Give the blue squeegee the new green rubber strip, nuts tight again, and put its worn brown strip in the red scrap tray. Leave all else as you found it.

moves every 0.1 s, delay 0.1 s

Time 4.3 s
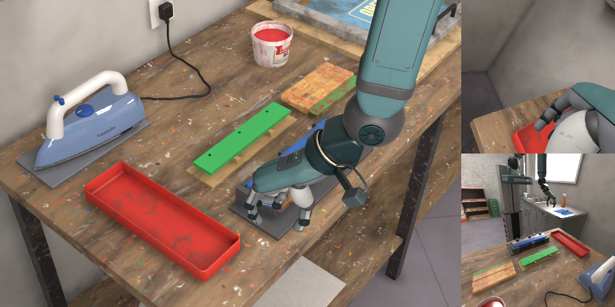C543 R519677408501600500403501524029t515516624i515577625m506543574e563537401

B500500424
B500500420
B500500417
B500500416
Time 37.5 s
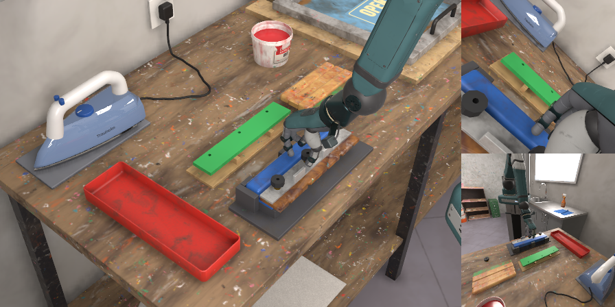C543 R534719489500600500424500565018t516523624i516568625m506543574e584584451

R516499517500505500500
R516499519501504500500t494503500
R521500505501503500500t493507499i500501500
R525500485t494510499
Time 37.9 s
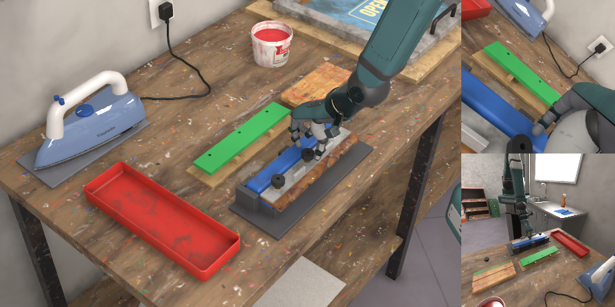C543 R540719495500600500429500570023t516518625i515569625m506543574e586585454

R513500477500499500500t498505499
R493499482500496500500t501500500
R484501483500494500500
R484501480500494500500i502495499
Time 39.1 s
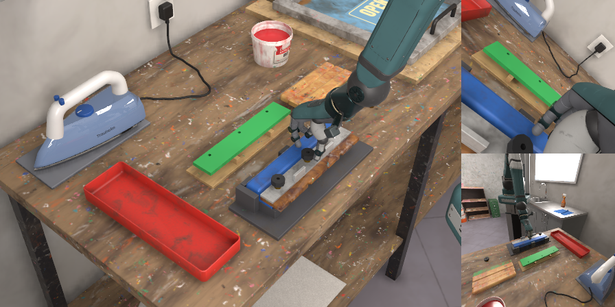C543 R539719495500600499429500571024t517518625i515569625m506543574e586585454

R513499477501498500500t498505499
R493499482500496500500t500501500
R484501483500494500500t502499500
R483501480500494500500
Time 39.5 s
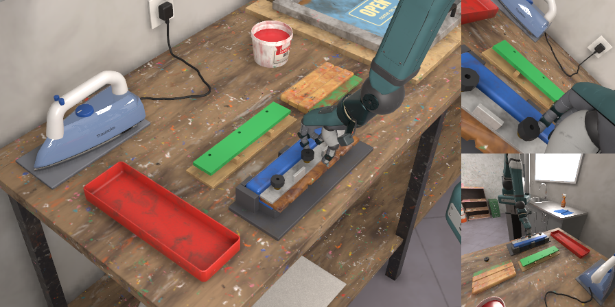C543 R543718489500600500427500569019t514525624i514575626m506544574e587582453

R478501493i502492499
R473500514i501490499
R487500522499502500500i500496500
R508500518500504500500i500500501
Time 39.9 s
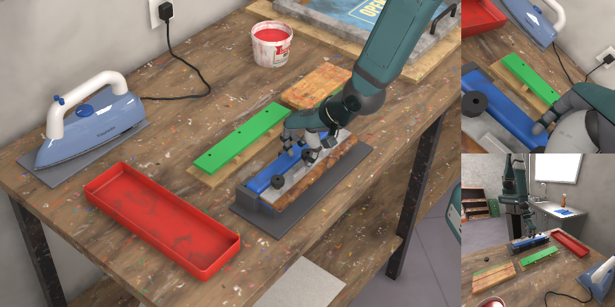C543 R534719489500600500424500565017t516524624i515568625m506543574e584584451

R516499517500505500500i500502500
R514500520500505500500
R513500512
R514500498t493510499
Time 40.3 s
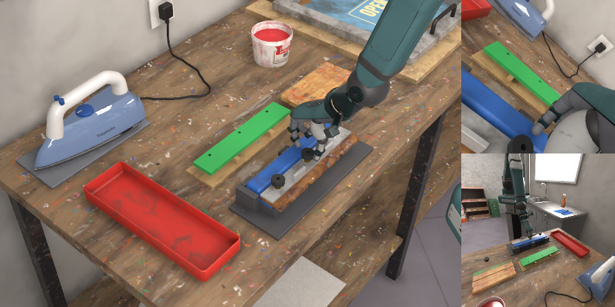C543 R539719495500600499429501571025t517517625i515570625m506544574e586585454

R512499491t496508499
Rt500502500
R501500500500500500500t502499500
hold
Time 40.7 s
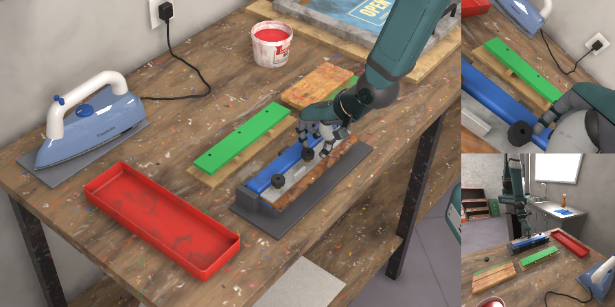C543 R543719493500600500429500571016t513526624i515570625m506544574e588583454

hold
hold
hold
R500500500
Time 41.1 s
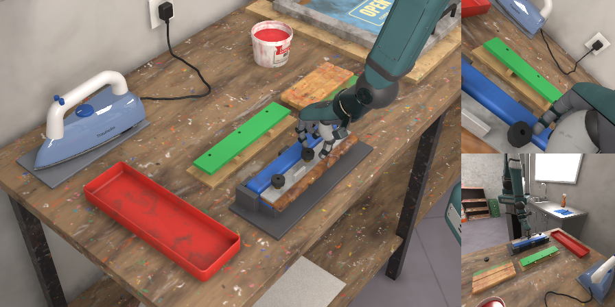C543 R543719493500600500429500571018t515524624i515570625m506544574e588583454

hold
hold
R505500496
R507500490
R495500480500496500500
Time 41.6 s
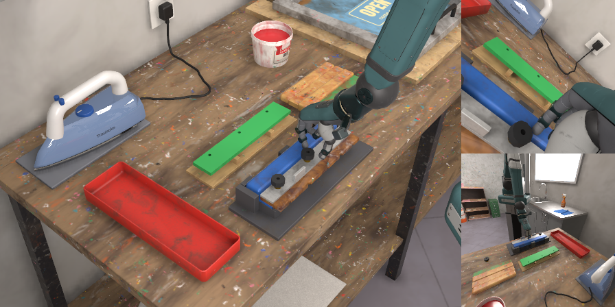C543 R543719493500600500429500571018t515524624i515570625m506544574e588583454

R479500474500492500500
R472500486
R477500505i501493500
R497499524500503500500i500497500
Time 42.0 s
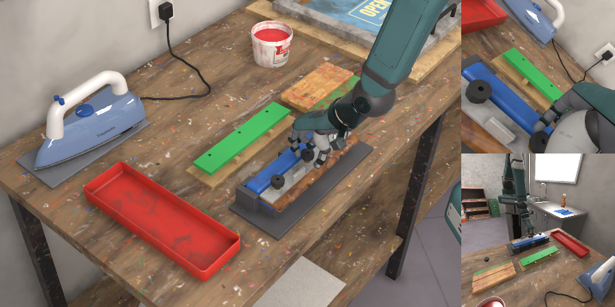C543 R538719486500600500425500566019t515524624i515572625m506543574e585583451

R519500529500507500500i500499500
R527500513500506501500
R522500493t495506500
R503500476500496500500t499502500
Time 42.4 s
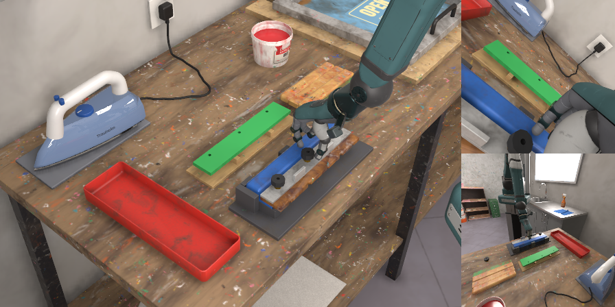C543 R541719494500600500429500570020t516522624i515570625m506543574e587584454

R483500471500492500500
R478501482
R485501497498499500500t500499500
R498499512492511501500
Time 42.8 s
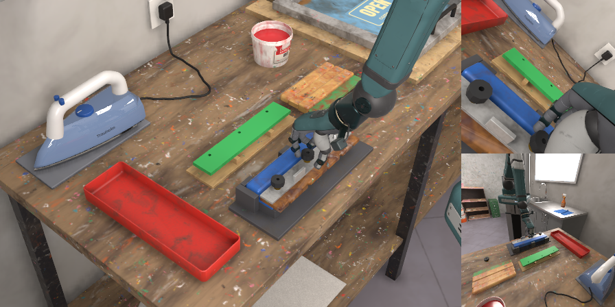C543 R538719485500600500425500566018t515524624i515571626m506543574e584583450

R509498518486524504500
R511499513484534512500
R509500506486538519500t501505500i500495500
R507501501489537524500
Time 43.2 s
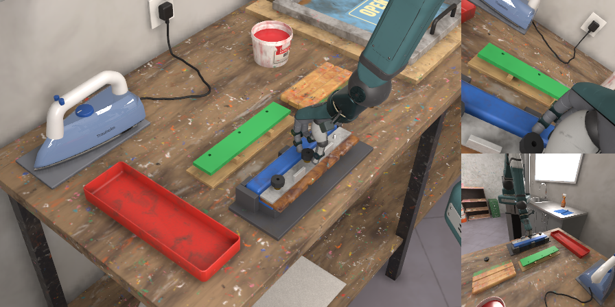C543 R539718490490598485446507584019t515523624i515570625m506543574e587583453

R507502500492532525500t500505500i500495500
R505502500495520517500t500499500
R502501500498507506500t500504499i500496499
R499500501501494495500t501508498i501492498m500500497
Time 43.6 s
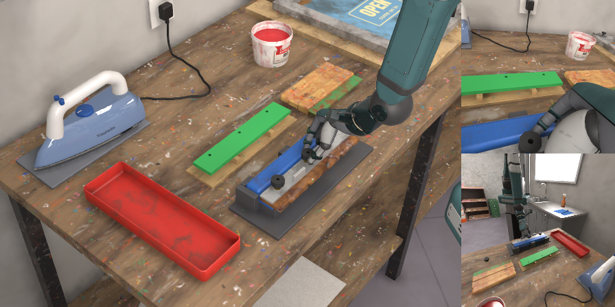C543 R540718490454587484484509598013t515527625i515566626m506543574e587586456

R497499501504484486500t501512497i501489497
R495498500507474479500m500500497
R494498500510465476500t500512497i501489497m500500497
R495498499513460476500i502489497m500500497
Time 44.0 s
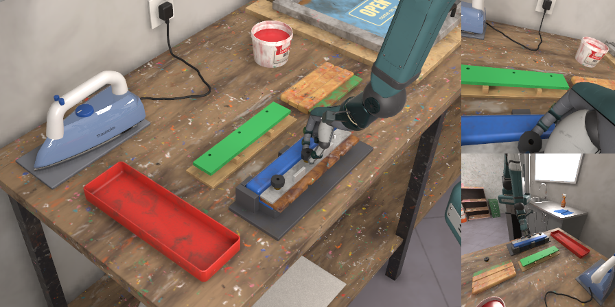C543 R540719490472594482467508594011t516528624i515564625m507544571e587584454

R495499497515459479500m500500497
R496499496517458482500m500500497
R497500495520458484500
R499501494523458487500m500500497
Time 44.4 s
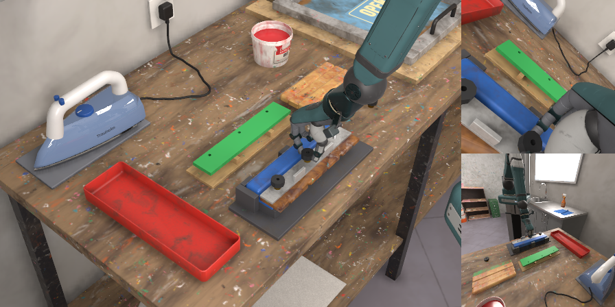C543 R539718490509600498422508563011t515528624i516564625m507544567e586583452

R500502493525460490500
R501502494523468493500
R502502496519476496500t500509498i501491498m500501499
R502501498513486498500t500503499i500497499m500501500
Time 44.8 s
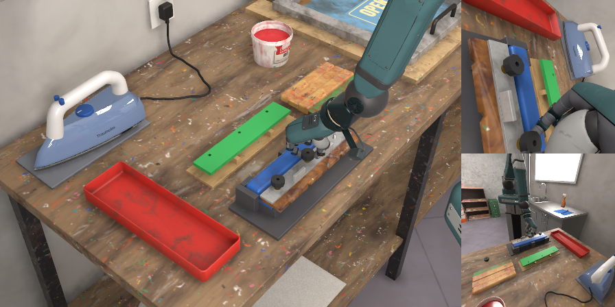C543 R539718489514592538402508516011t515529624i516564625m507544564e584583450

R502501499506494500500t500499500i500501500m500500501
R501500501496505501500t500496500i500503500
R500499503486515502500t500495500i500503500
R499498505478527505500
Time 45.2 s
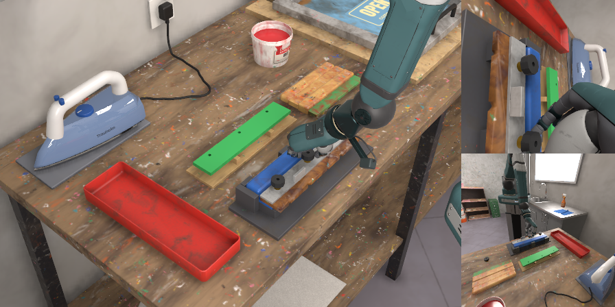C543 R539719489510587547401508507014t515527624i515567626m507544565e583584449

R499498506474537508500t500499500i500502500
R501498506474541511500m500499503
R502498505477543513500t500500501m500500506
R503499504481543516500t500499500m500500506
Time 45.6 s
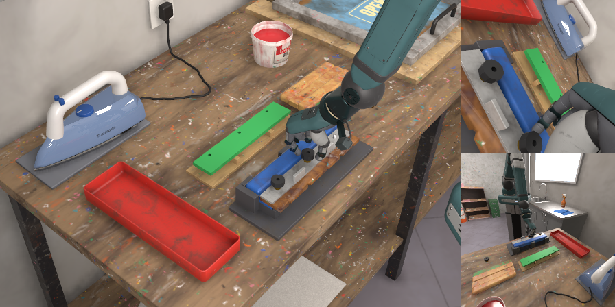C543 R539718490514599509413508549018t515524624i515570626m507544566e585583451

R505500503483543519500m499500505
R506501502486542523500
R506502502488540525500t500505500i500494500m500500503
R506502501491532523500t500504500
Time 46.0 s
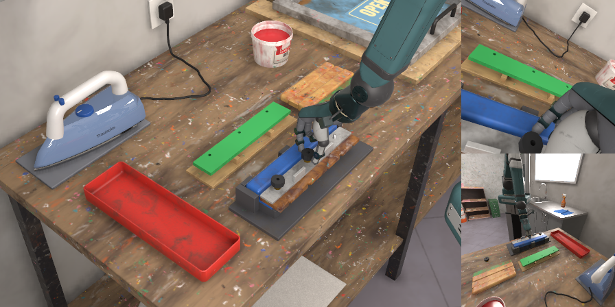C543 R540718490484597483454508588019t515523624i515570626m506543573e587583453

R505502500495523519500t500504500i500494500
R503501500498512511500t500501500i500497499
R501500500500503503500t500506499i501494498m500500499
R499500500501494494500t500510498i501490497m500500497
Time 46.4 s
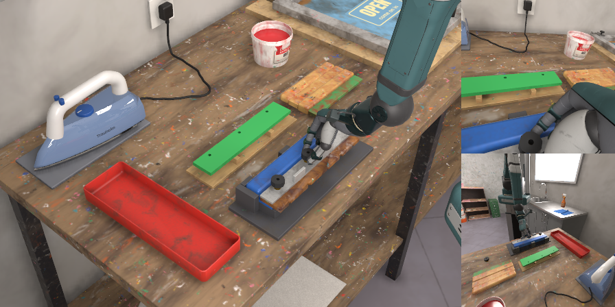C543 R540718490453587485484509598014t515526624i515566626m507543574e587586456

R497499500503485486500t501512497i502489497
R495498500507474479500t501512497m500500497
R495498500510465476500i501488497m500500497
R495498499513460476500t499511497m500500497
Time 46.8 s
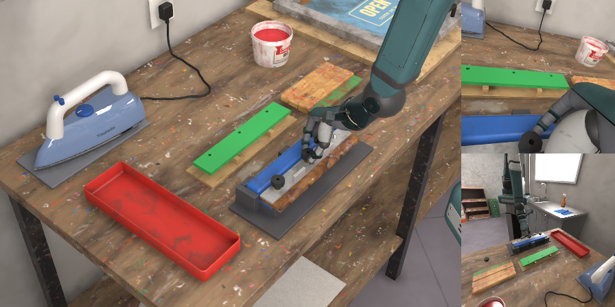C543 R540719490472594482467508594011t516528624i516564625m507543571e587584454

R495499497515458479500m500500497
R495499495517458482500
R496500494520458485500t495510497m500500497
R498501493523458487500
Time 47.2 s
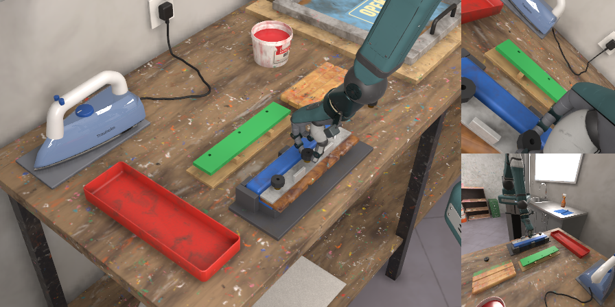C543 R540718490509600498423508563011t521528624i515564625m507544568e586583452

R498502491525459489500t495510497i502488496m500500497
R498502490523467492500
R500502491519476496500t499506498i502490497
R500501495513485498500t501503500i501496500m500500501
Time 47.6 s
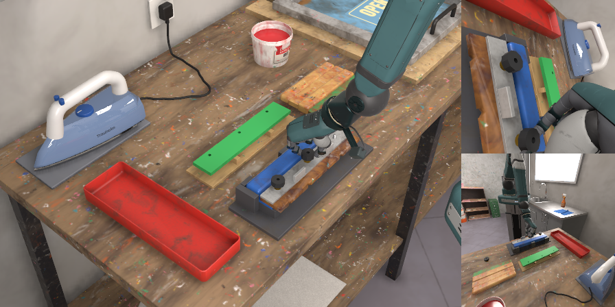C543 R539718490514591538402508516010t515529624i515565625m507544565e584583450

R500501497506494500500t501500500i500501500
R500500498496508505500t501498500i500503500
R500500500487520511500t501497500i500504500
R500499504478532514500
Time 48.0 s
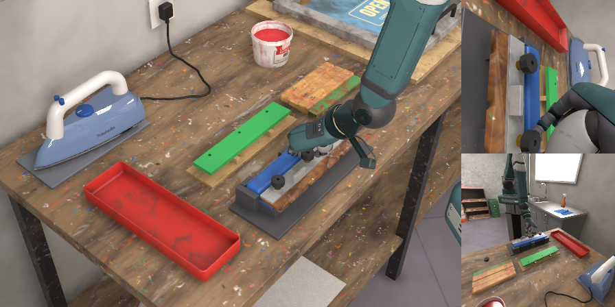C543 R539719489509588547401506508014t516527624i515567626m507544565e583584450

R501498506472540514500t500499500i500503500m500500502
R502498506472542515500t499499500m500500505
R502499505477538515500t499504501i500493500m499500508
R502500503487524510500i500493500
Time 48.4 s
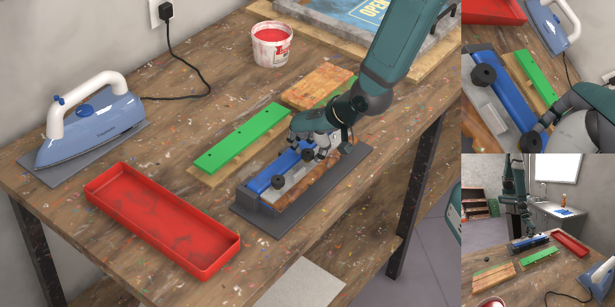C543 R539719490505599509417499556017t516525624i515571626m507543568e585583452

R501500502495510504500i500493499
Rt500503499
R500500500t500508498i501492498m500500499
Rt501512497i502488497m500500497
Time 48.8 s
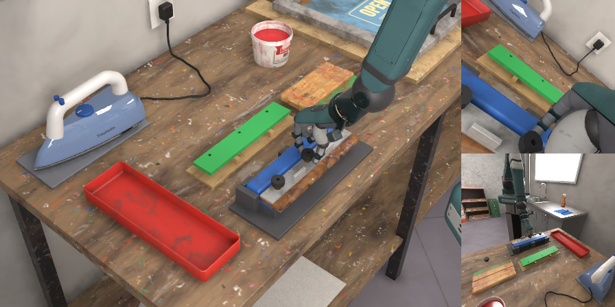C543 R539719490497600497431500573013t515526625i515566626m506543574e586583453

R500499500501499500500t501513496i502487496
R500498500502496498500t501513496m500500497
R500495499503494497500m500500497
R500492499502495498500m500500497
